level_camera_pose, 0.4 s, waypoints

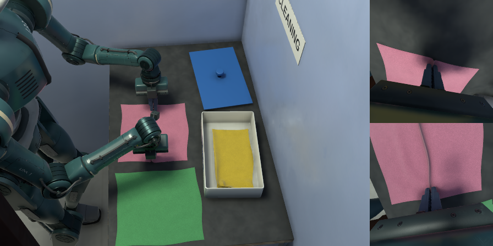R -106 1191 765, -2 98 22, 100 0 6, 3. L -109 1191 970, 2 99 -16, 100 0 7, 3. Base. Camera 1206, 0 80 60, 100 0 0
R474798441498598522600500506003 L473798493502599484600500507003 B500500500

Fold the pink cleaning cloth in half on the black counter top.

R476785441510597523599488506006 L475785492512598485599489507000
